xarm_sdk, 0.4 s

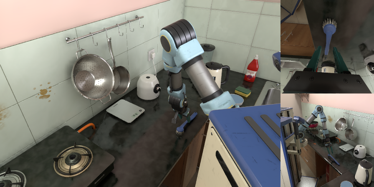R 180 -553 83, -35 -36 -87, 70 -71 1, 40. Camera 525 291 857, -9 -83 -56, -99 12 -3
arm.set_servo_cartesian([179.8, -552.7, 83.3, 179.5, 30.0, 44.4])
arm.set_gripper_position(427)

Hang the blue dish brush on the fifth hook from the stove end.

arm.set_servo_cartesian([168.1, -567.2, 64.8, 179.8, 29.6, 44.5])
